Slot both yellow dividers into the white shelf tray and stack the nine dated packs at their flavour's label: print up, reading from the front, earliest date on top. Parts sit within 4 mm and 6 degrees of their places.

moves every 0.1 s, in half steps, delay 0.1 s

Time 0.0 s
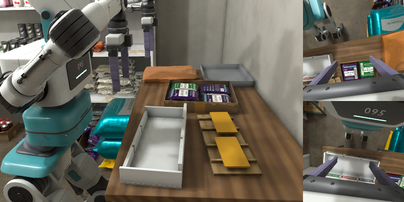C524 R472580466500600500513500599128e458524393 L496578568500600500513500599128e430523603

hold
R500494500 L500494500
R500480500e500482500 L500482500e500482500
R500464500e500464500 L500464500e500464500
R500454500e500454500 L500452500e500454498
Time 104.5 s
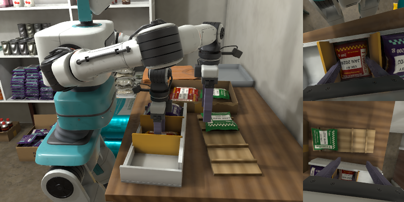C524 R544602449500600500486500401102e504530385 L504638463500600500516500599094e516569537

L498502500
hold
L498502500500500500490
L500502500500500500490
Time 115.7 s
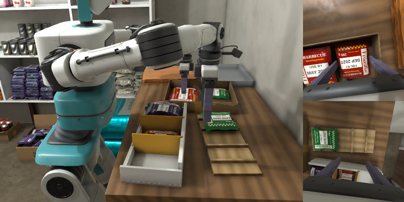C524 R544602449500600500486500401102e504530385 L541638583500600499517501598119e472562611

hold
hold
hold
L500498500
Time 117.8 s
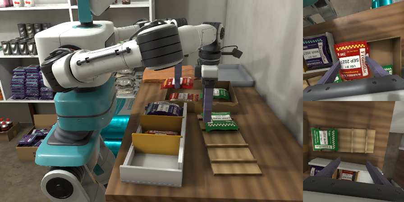C524 R544602449500600500486500401102e504531385 L527609535501600501516499599098e493554598

L460500373498500502500
L460502373
L460502373
L460500373
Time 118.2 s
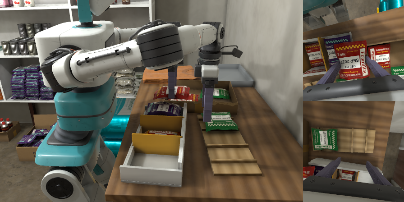C524 R544602449500600500486500401102e504531385 L518610507500600501516499599097e509555577

L460500373
L460500375498498500500e536488379
L462500379
L466500387
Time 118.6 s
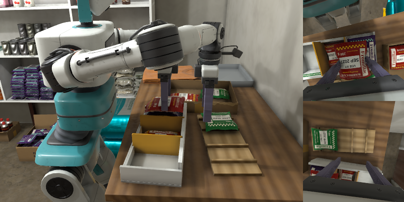C524 R544602449500600500486500401102e504530385 L509610480500600501515499599097e517553550

L473500411
L482500439
L491500470
hold
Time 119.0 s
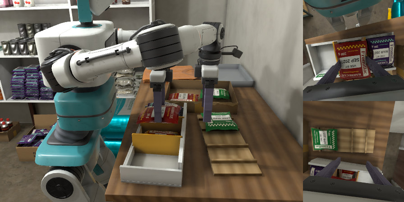C524 R544602449500600500486500401102e504531385 L504610463500600501515499599097e518553535

hold
hold
hold
L502520500500500500490
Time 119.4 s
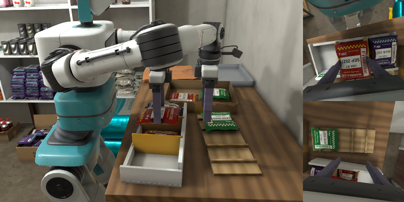C524 R544602449500600500486500401102e504531385 L504610462500600500515500599097e518553536

L502544500
L502564502
L500574502
L500564500
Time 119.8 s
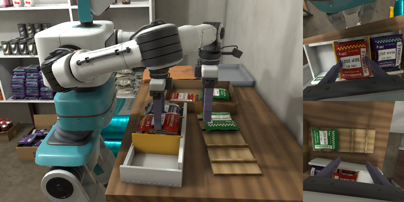C524 R544602449500600500486500401102e504531385 L504621463500600500515500599091e517560536

L500546500498500500522
L500522500
L500506500
hold
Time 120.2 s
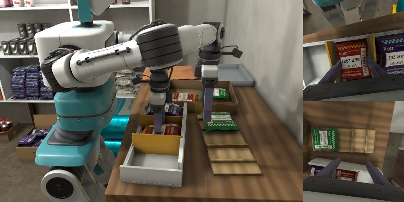C524 R544602449500600500486500401102e504531385 L504629463500600499515501599113e517563537

hold
hold
hold
hold
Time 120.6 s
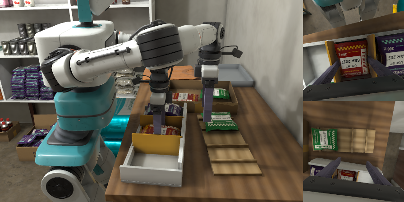C524 R544602449500600500486500401102e504531385 L504629462500600499515501599113e517563537

hold
hold
hold
hold
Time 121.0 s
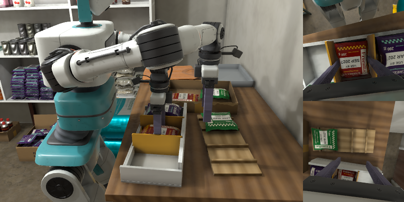C524 R544602449500600500486500401102e504531385 L504629463500600500515500599113e517563537

hold
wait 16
R499500478 L500490500
R500500452 L500480500
R499500422 L500476500
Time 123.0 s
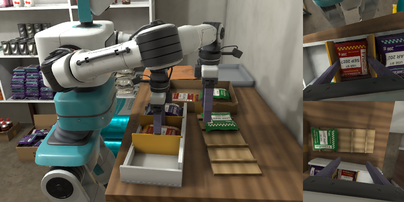C524 R544602446500600500486500401102e502531382 L505628463500600499515500599113e517562537

R497500400 L500474500500500500494
R498500386 L500464500
R498500380e440512430 L500452500
R496500378e440512438 L500436502
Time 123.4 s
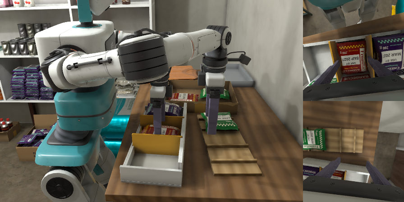C524 R543602424500600501486501401102e491534366 L505621463500600499515501599107e518558537

R496500378e442516446 L504426510
R498500376e442518452 L515436540
R498500378e445516460 L528454575502500500505
R498500386e453514468 L539476601
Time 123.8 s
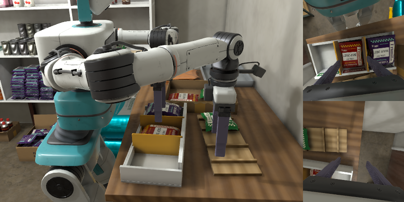C524 R543602396500600501486501401102e478538355 L507607469500600500515500599107e518552545

R497500394e463512477 L542492611500500502508
R499500418 L542502617
R500500446 L542506619502500500511
R501498474 L544506619
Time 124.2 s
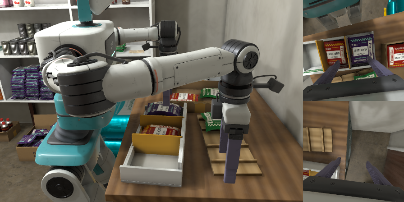C524 R542602376500600501486501401102e471540351 L516605493500600499515501599118e512553571

R500500492 L544508617502500500503e449502600
L544508617
L544508617
R500500500 L544512617
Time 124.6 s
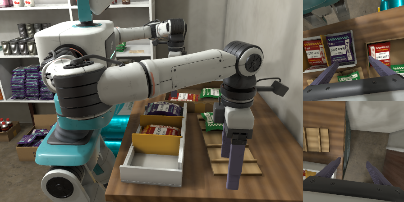C524 R542602374500600500486500401102e471540351 L525607519500600499516501599121e499555591

L542518615502498500505
L539530607
L533542593
L522546561
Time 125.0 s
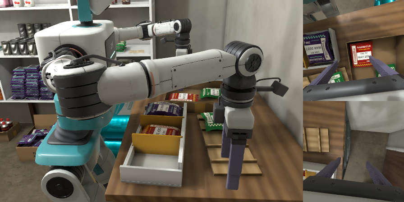C524 R542602374500600500486500401102e471540351 L534612543499600499515501599126e487557603

L511542528
L506526510
hold
L500500500
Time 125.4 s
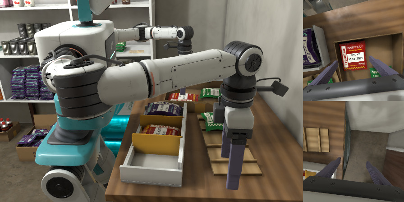C524 R543602374500600500486500401102e471540351 L536619550499600500515500599126e485559604

hold
hold
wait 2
L500516500500502500500
L500534502500504500500
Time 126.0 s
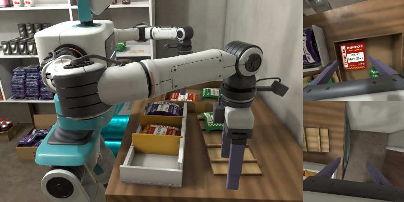C524 R543602374500600500486500401102e471540351 L536619550500600500515500599126e485560604

L498550502500504500500e494508504
L498556502
L500548500500502498500
L500536500
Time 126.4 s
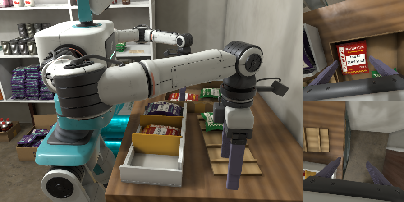C524 R542602374500600500486500401102e471540351 L536630550500600500517500599126e484562604

L500518500
L500506500
hold
L500502500500500500469
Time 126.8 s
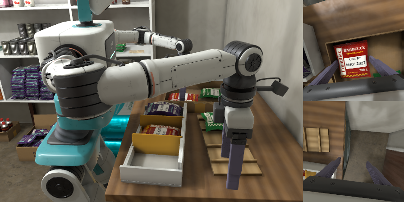C524 R542602374500600500486500401102e471540351 L536633550500600500518500598126e484563604

hold
hold
hold
hold
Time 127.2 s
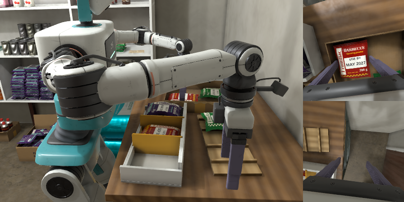C524 R542602374500600500486500401102e471540351 L536633550500600499518500598116e484563605

L500500500
hold
hold
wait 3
L500478502
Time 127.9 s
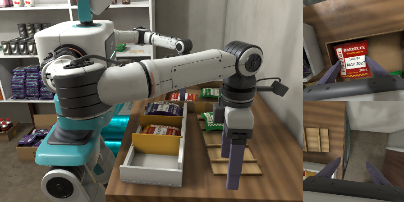C524 R542602374500600500486500401102e471540351 L536633550500600500518500598097e484563604

L500452500
L500420498
L498400492500506500500
L489410472500528500500
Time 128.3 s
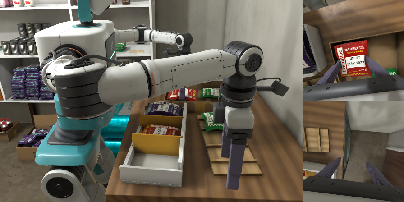C524 R543602374500600500486500401102e471540351 L536621550501600500518500598097e485559604

L480436447500552502500
L476464433502570502500e537482473
L472484425500578500500
L471496421500580500500
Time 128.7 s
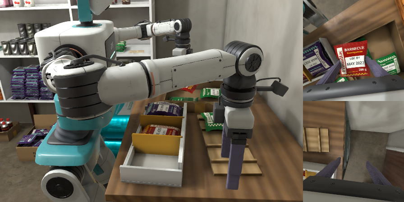C524 R542602374500600500486500401102e471541351 L532609538500600500557499582097e492555599

L471500419500582500500
L471500421500582500500
L471500421498580502500
L471500421498580502500
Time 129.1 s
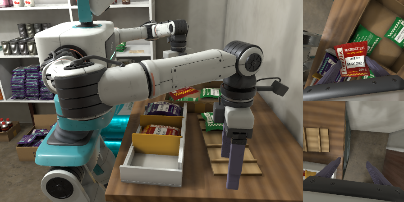C524 R543602374500600500486500401102e471541351 L525609521500600501594499534097e502556588

L471502421500582500500
L471502421500582500500e538496437
L471500421498580500500
L471500421498580500500
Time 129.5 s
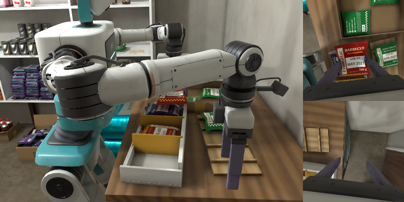C524 R543602374500600500486500401102e471540351 L519609503500600501596500473097e510556574

L471502421498582500500
L473500421498582500500
L471500421498580500500
L471500421500580500500
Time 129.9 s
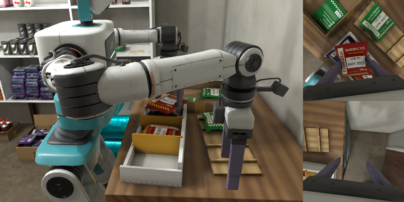C524 R543602374500600500486500401102e471540351 L513610486500600500563500422097e516556557

L471500421500580500500
L472500427498576500500
L476500435498568500500
L480500447498554500500
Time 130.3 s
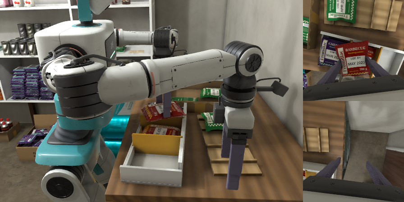C524 R543602374500600500486500401102e471540351 L506610469500600501509501400097e518556540

L485500462498540500500
L493498480498522500500
hold
hold
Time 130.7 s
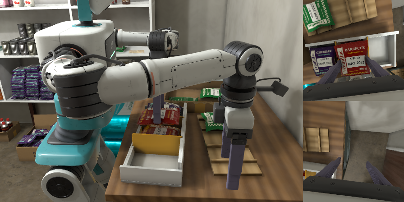C524 R543602374500600500486500401102e471540351 L504610462500600500484500401097e518556535

hold
L500502500500498500490
L500514500
L502530500
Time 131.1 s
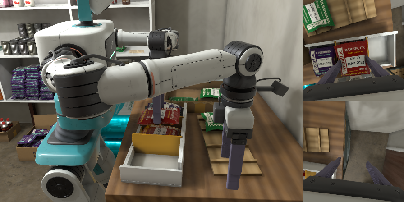C524 R543602374500600500486500401102e471540351 L504611462500600500485500401097e517557535

L502546500e500514506
L500554500e500518508
L500546500e498524502
L500532500500500500523
